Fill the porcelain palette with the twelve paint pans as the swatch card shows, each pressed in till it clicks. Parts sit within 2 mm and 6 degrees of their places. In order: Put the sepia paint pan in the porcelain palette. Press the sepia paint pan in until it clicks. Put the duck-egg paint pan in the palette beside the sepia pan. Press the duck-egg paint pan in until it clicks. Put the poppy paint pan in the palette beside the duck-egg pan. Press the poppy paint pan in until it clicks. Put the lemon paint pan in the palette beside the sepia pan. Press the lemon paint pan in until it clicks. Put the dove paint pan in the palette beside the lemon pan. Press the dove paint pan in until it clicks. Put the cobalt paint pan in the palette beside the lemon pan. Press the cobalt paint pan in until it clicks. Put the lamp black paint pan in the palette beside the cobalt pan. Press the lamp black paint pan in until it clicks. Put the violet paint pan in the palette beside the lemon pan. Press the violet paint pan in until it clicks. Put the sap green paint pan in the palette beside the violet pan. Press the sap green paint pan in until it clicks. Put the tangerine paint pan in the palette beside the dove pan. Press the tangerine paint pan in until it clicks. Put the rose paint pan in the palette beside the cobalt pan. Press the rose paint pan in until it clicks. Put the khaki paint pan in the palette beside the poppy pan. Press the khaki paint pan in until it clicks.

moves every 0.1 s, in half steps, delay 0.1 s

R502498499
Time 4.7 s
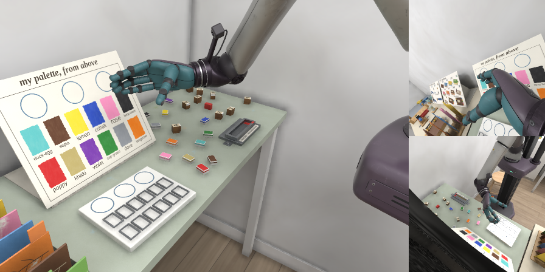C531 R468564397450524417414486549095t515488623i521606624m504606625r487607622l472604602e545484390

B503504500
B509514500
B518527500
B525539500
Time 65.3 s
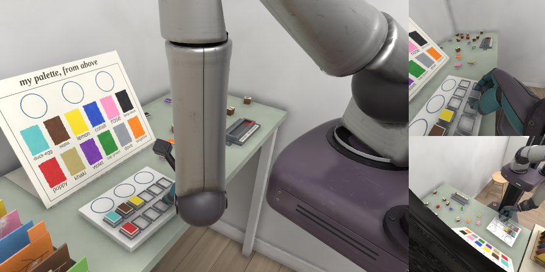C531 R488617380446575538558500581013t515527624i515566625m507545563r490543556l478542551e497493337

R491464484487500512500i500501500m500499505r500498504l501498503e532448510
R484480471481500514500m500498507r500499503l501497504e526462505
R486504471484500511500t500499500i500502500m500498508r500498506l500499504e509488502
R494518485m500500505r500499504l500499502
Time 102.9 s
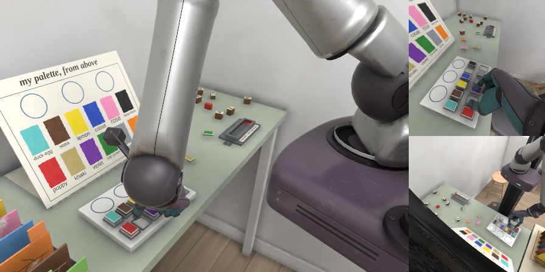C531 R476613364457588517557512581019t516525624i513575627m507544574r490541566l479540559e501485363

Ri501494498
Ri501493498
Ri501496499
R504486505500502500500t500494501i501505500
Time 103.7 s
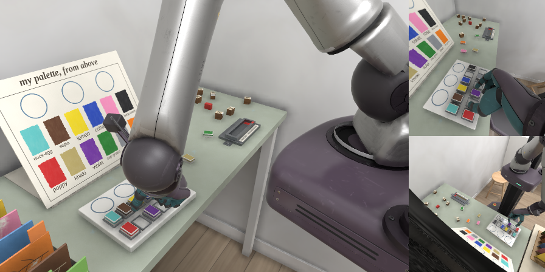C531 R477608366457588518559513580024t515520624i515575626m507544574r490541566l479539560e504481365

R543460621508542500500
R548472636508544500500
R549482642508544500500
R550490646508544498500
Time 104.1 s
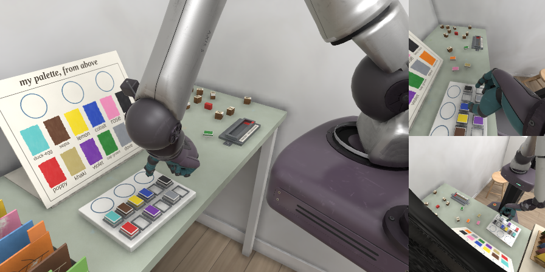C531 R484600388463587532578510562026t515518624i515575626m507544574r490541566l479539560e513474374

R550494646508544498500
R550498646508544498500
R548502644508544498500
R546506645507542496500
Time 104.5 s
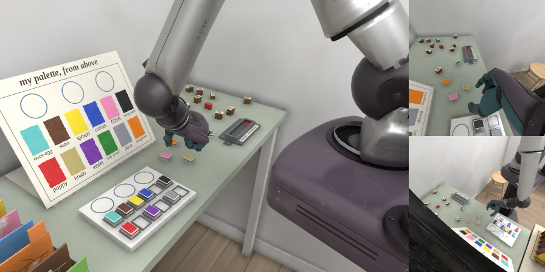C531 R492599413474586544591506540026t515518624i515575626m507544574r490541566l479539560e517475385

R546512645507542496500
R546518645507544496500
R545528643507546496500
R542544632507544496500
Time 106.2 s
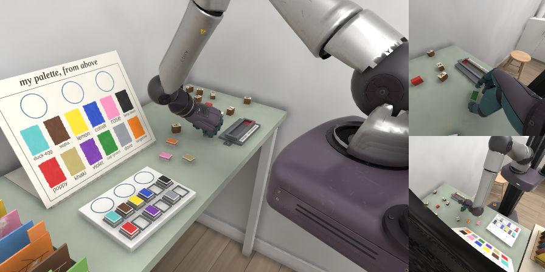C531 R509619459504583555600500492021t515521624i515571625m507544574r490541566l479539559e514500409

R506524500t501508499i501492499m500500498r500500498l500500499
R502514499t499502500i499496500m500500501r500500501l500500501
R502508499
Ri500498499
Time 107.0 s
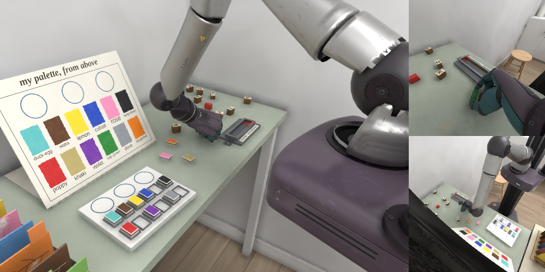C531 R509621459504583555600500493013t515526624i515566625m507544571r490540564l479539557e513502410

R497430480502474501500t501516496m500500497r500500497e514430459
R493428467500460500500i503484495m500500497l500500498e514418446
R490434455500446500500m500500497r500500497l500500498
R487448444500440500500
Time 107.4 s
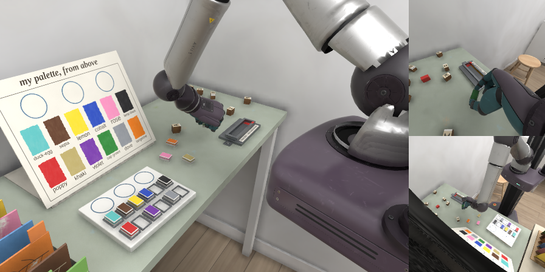C531 R507609455492583556599500514013t515526624i516566625m507544567r490540560l479539554e516488402

R485458438500436500500m500500497r500501497l500501498
R484470436500438500500
R483478438500440500500t502516496m500500497l500501498
R484484440500444500500m500501498r499501499l500501499
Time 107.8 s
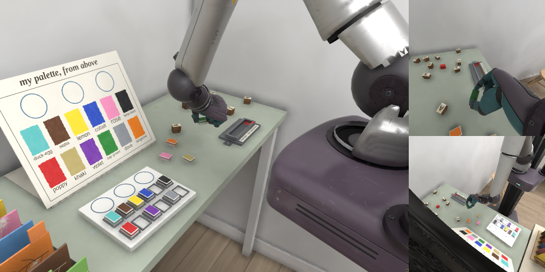C531 R504603444473583549587500549013t515526624i516566625m507544564r491541557l479541552e518478392

R484486442498448501500
R485488444498450501500
R485490444498450501500r500501499l500501499
R485492446500452500500
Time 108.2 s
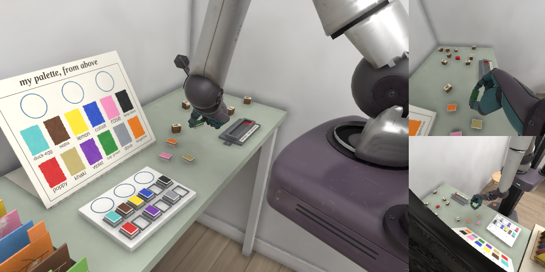C531 R500601434459583538569500573014t515526624i516566625m507545563r490542557l478541551e520474387

R485494444500452500500
R485496444500454500500
R485496444500452500500
R485496444500452500500
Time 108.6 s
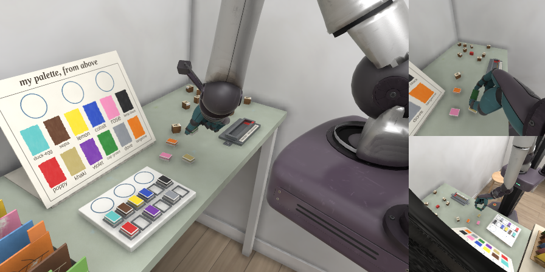C531 R497600424451583525546500589014t515526624i516566625m507545563r490542556l478542551e521472385

R483498445500452500500
R482498443498452501500
R482500443498452501500
R484500440500450500500
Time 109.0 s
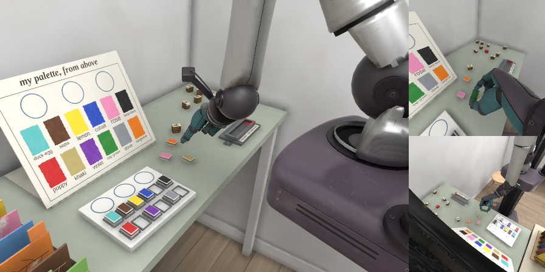C531 R493600414446584510519500598014t515526624i516566625m507545563r490542556l478542551e522471385

R484502440500450500500
R484502440500448500500
R484502440499448502500
R484504440499448502500
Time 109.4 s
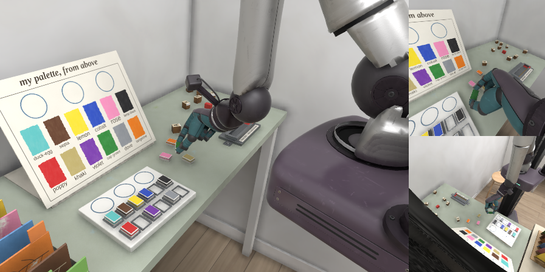C531 R490601403446584494489500599014t515526624i516566625m507545563r490542556l478542551e522472387

R484506440500448500500
R484508440500448500500
R484510440500448500500
R484512442501448502500
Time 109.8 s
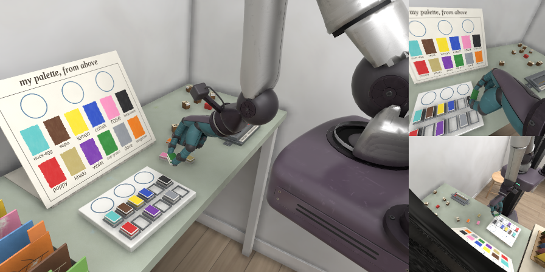C531 R487602393449584480463500593014t515526624i516566625m507545563r490542556l478542551e522473390

R485514444501448502500
R487518445499448502500
R488522447499448502500
R491532451499452502500
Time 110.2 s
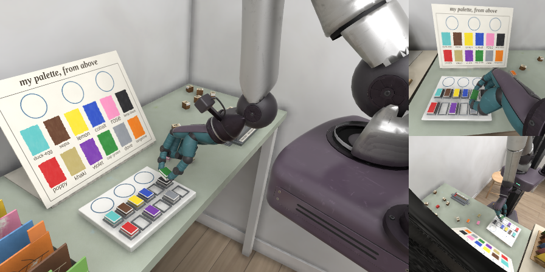C531 R484605382459583463434500575014t515526624i516566625m507545563r490542556l478542551e521478395

R493540458499456502500
R496544470498468501500
R499542482500480500500
R502528491500490500500
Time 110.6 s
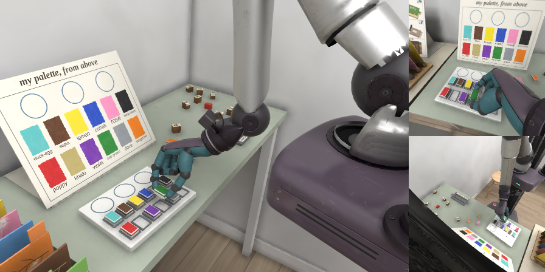C531 R483611376466583455420500560014t515526624i516566625m507545563r490542556l478542551e518484399

hold
R502504499
hold
Rt503517496i502485496r500501500
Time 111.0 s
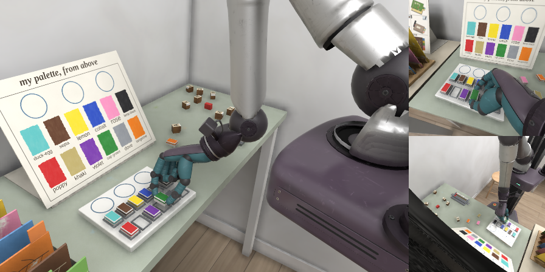C531 R483614375468583455418500558014t515526624i516566625m507545563r490542556l478542551e516488401

hold
hold
hold
R502506499500502500500
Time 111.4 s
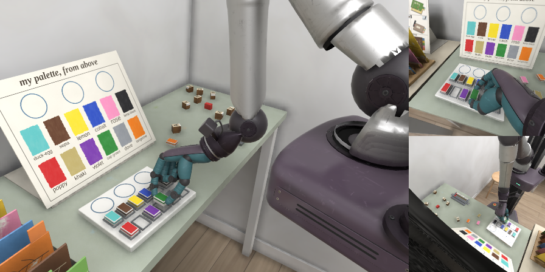C531 R483614375468583455418500558013t516527624i516567625m507545563r490543556l478542551e515488401

R502514499500506500500
R501518498t501515496i502483495
R502516499t501511497i501487497
Rt500504499i500496499
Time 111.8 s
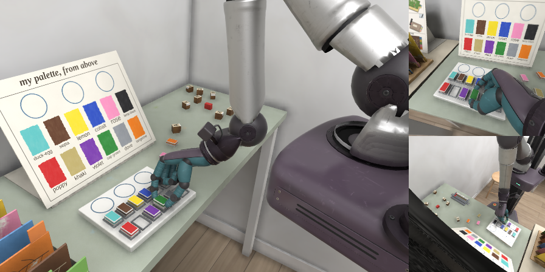C531 R483617375467583455420500560013t516527624i516567625m507545563r490543556l478542551e513491402

Rt500499500i500501500
R502500499t500498500i500504500
Rt500497500i500504500
hold
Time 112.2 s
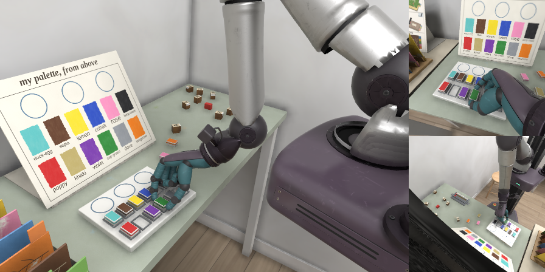C531 R483618375467583455420500560017t516524624i516569625m507545563r490543556l478542551e513492402

hold
Ri501501500
R502496499
R502478499497500497500
R506462498494500493500
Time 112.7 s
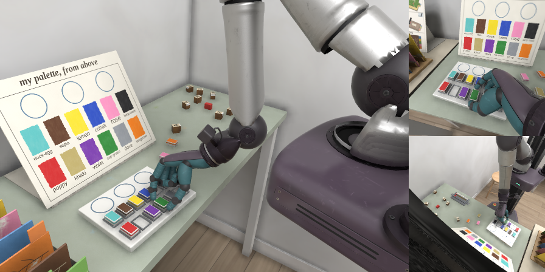C531 R483617375467583455420500560020t516522624i516570625m507545563r490543556l478542551e513492402

R522464488490500486500i499500500m500499504r500498503l500498503
R537480477487500483500t499500500m500498507r500497504
R534502480489500484500m500498508r500498506l501498506
R520518488m500500506l500500504
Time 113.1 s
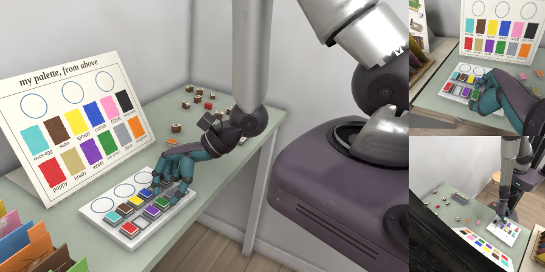C531 R487613373473583451421510560019t516522624i516571625m507543568r490541559l478540553e519483400

R509526495m500501504l501500502e479526508
R506528498r500500502l500500502e477532508
R507530496i499502500r500500502e476536511
R509534493i498504501r500500502e477540513
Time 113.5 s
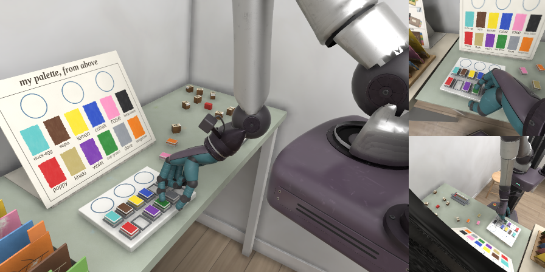C531 R488615373474582450421511560018t515522624i517568624m507544573r490540563l478540557e517486401

R510534491i497505502r500500502l500500501e478534510
R510526491i497507502e487524506
R508502492i495508503l501500501e504490491
R506476492i494510503e523460479
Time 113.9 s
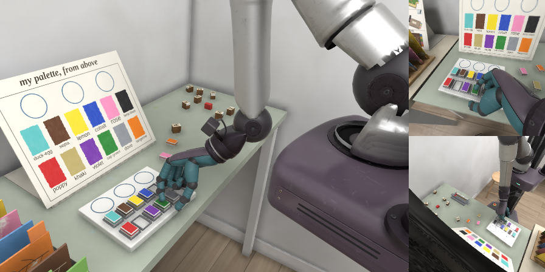C531 R488616373472582450421509560018t515522624i518567624m507544573r490540565l478540558e516487402

R502474493l501499501e525458477
Ri496507501e519470485
R502490499i501498499m499500501
Ri502496499
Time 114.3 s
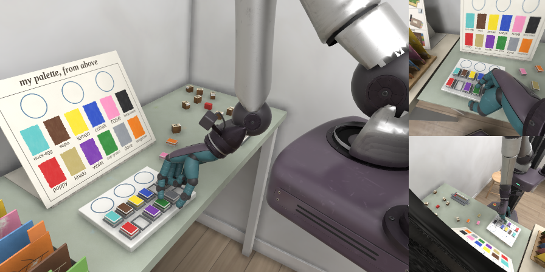C531 R488612372475583449421513560022t515522624i513577627m507544573r490540566l479539560e520482399

Ri502496499
hold
R502488501t500496500i500502500
R503474503500498500500
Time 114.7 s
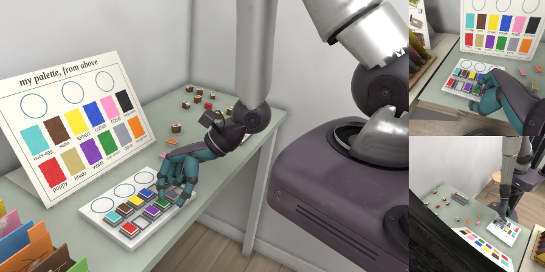C531 R488612372475583449421513560021t515522624i515573626m506544574r490540566l479539560e520481398

R502456516501498502500
R499446535502496501500
R499448558507494502500
R498456575509492502500
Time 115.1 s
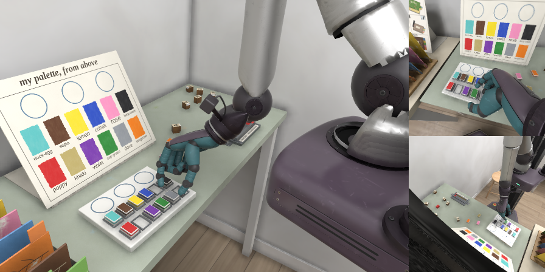C531 R488604377476583450419512558025t515518624i515574626m506544574r490540566l479539560e530473396

R499468587509492502500
R499478594508494500500e550484515
R498486598511494501500
R497490602511494501500
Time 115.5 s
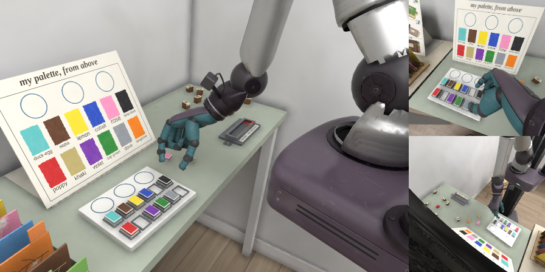C531 R487600392477586453417508555025t515518624i515575626m506544574r490540566l479539560e540469399

R496494605511494501500
R497498609510494499500
R498502613510494499500
R497506617511492501500
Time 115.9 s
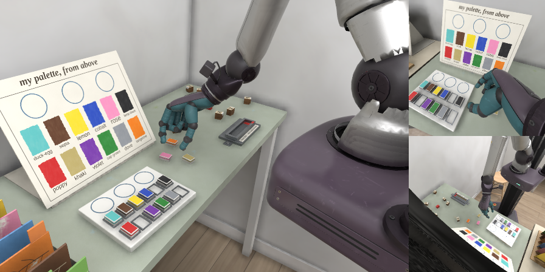C531 R486599411479588458415505552025t515518624i515575626m506544574r490540566l479539560e544471404

R498514623513490501500
R498524629513486501500
R499540625513486501500
R497560611510484499500
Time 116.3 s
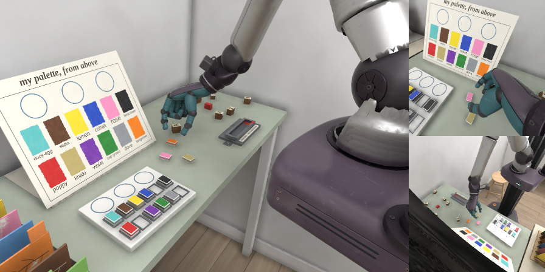C531 R485602430481591462412502547025t515518624i515575626m506544574r490540566l479539560e544475410

R495570580506486500500
R493570550504490499500
R494554524
R496532509
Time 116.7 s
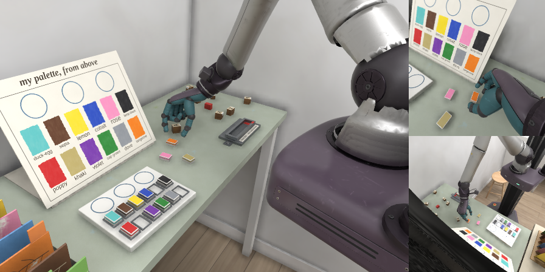C531 R484615444484592463408501540025t515518624i515575626m506544574r490540566l479539560e539490421

R499512502502500501500
hold
hold
hold
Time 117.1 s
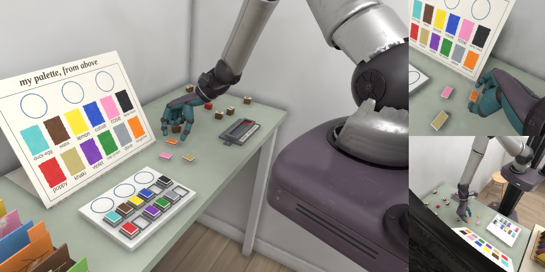C531 R484617444484592464408500540025t515518624i515575626m506544574r490540566l479539560e539491422

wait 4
R501500498
hold
hold
hold
R496510501t500502500i500498500
R495522504t500501500i500499500
R495528504500498500500t500506499i500494499m500500499
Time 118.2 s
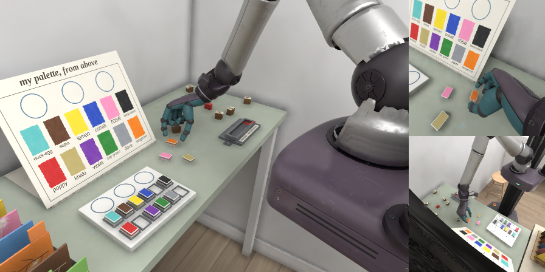C531 R484617444484592464408500540025t515519624i515574626m506544574r490540566l479539560e539492422

R498524501t500504500i500495500m501500500
R500516500t500504500i500495500
Rt500503500i500496500m500500501
Ri500496500
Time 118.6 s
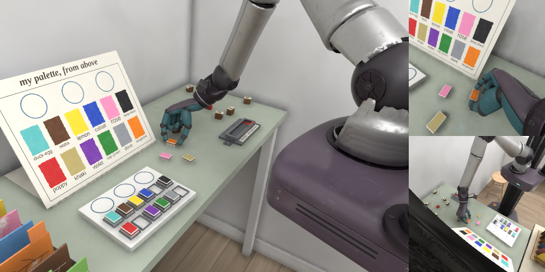C531 R483622445484592464408500539017t515524624i516569626m507544574r490540566l479539560e538496424

R502496499t500503500
R501484498t500502500i500497499
R501468496500502500500t501509498i501490497m500500497r500500498l500501498
R501442489500504500500t501515496i502484495r500500497l500500497
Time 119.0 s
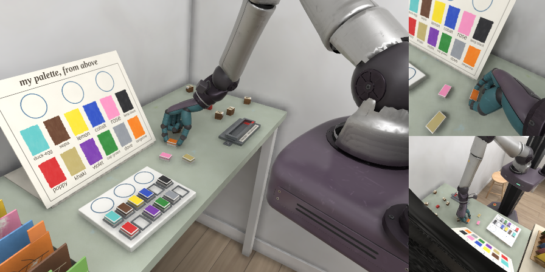C531 R483621445484592464408500540015t515525624i516567626m506544574r490540566l479539560e538495424

R504422476502508499500t501516496m500500497l501500497
R508412452502512501500t501516496i502484495m500500497r500500497l501500497
R512416430502516501500m500500497r500500497
R515434413501516502500m500500497l500500498
